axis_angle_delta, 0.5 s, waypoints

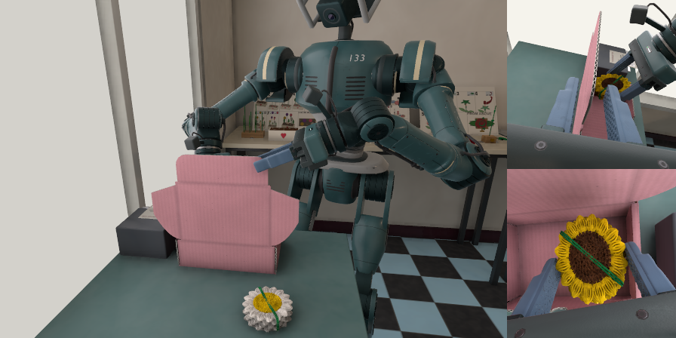R 537 -159 115, 40 25 -88, 47 -88 -4, 69. L 561 -6 249, 30 -87 -40, -95 -33 0, 28. Base. Camera 1087 266 431, -83 -46 -31, -48 88 -2

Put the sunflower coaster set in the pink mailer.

right position: -1.0 4.8 -6.6; rotation: 0.07 -0.42 0.91 0.6; gripper: 6.6
left position: 0.5 -1.4 -0.8; rotation: -0.13 0.08 0.99 0.7
base: 0.0 0.0 0.0
